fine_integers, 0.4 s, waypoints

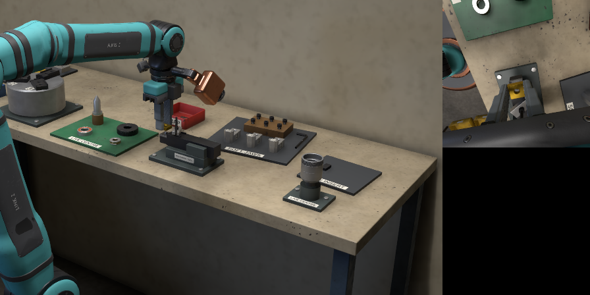R 428 196 950, 0 0 -100, 83 56 0, 24. Base. Camera -114 -1484 1679, 35 84 -41, 93 -38 2
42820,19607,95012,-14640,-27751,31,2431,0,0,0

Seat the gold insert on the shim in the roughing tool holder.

42880,19464,94490,-14643,-27754,26,0,9,3,-8
